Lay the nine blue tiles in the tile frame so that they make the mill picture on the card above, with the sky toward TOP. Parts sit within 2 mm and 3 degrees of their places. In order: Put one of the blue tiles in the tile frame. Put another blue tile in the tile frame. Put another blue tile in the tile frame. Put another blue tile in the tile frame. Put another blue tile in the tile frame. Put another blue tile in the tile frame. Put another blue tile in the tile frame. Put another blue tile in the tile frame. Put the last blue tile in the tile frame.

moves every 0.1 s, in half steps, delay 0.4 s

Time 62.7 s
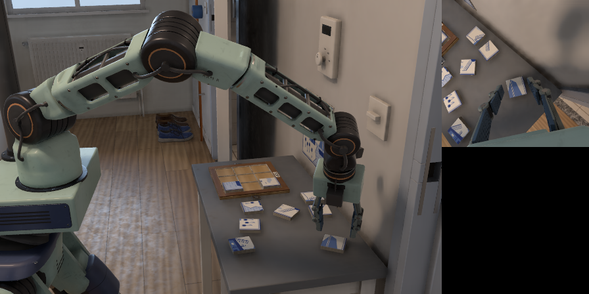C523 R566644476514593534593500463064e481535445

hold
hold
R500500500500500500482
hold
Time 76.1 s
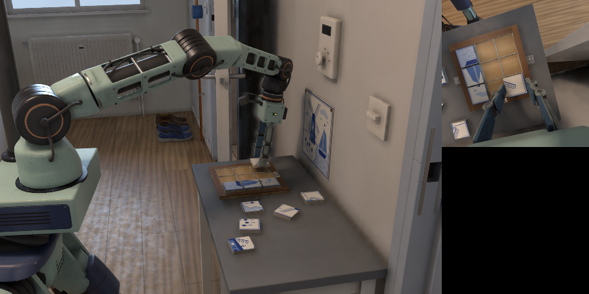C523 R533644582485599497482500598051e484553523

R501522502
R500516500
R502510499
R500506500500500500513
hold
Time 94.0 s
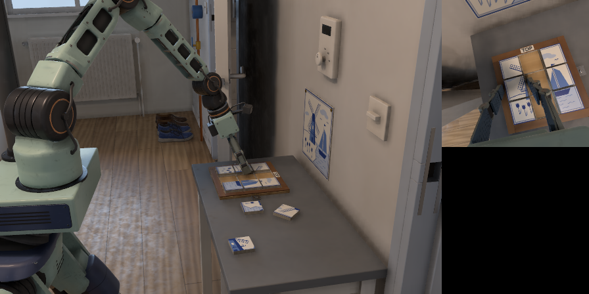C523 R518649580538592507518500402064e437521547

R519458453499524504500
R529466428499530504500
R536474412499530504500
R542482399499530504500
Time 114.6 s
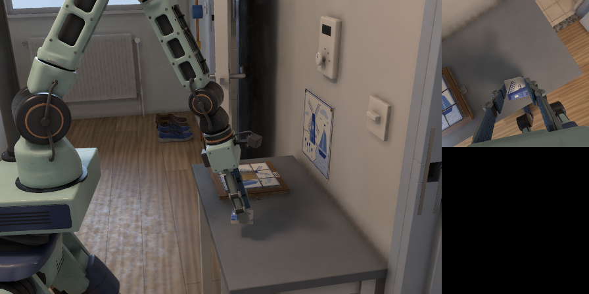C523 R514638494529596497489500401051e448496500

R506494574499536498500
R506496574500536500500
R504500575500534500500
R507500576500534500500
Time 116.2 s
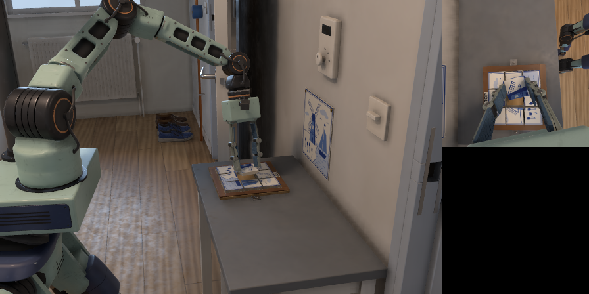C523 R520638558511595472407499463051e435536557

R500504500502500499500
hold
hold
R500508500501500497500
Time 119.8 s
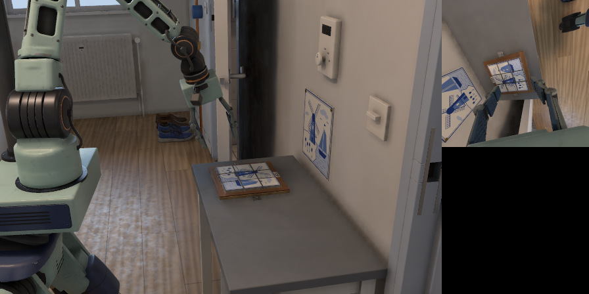C523 R499614550527594521406531485079e414493518

hold
hold
hold
hold
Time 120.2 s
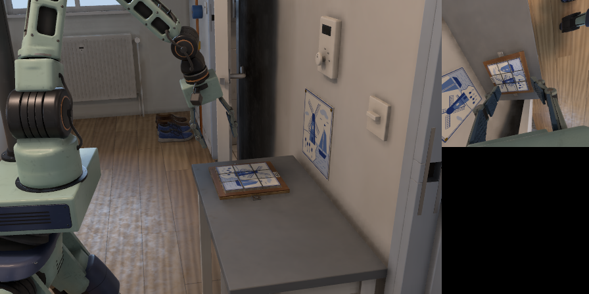C523 R499614550527594521406531485079e414493518

hold
hold
hold
hold
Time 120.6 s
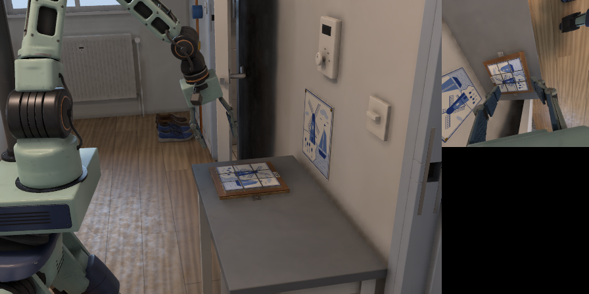C523 R499614550527594521406531485079e414493518

done
